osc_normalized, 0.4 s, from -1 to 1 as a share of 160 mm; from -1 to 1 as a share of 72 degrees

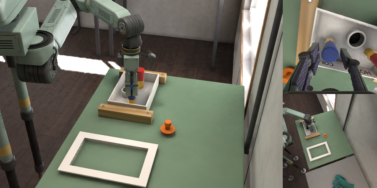R 543 54 94, 0 0 -100, -2 100 0, 46. Base. Camera 555 -1062 827, 2 82 -57, 100 -2 1

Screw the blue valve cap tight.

[0.000, 0.000, 0.000, 0.001, 0.000, 0.393, 0.90, 0.000, 0.000, 0.000]
